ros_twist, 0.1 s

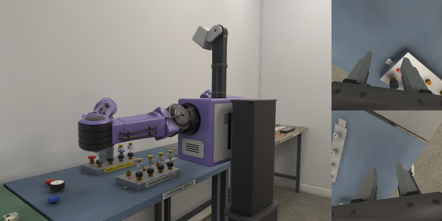R 378 -344 181, 0 0 -100, -73 -68 0, 38. L 366 351 139, 1 -1 -100, 59 -81 1, 58. Base. Camera -563 855 405, 74 -67 -6, -67 -74 0

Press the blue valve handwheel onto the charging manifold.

right_twist: {linear: {x: 0.000, y: 0.000, z: 0.000}, angular: {x: 0.00, y: 0.00, z: 0.00}}
right_gripper: {position: 0.038}
left_twist: {linear: {x: 0.016, y: 0.230, z: -0.073}, angular: {x: -0.06, y: 0.01, z: 0.61}}
left_gripper: {position: 0.058}
cmd_vel: {linear: {x: 0.000, y: 0.000}, angular: {z: 0.00}}
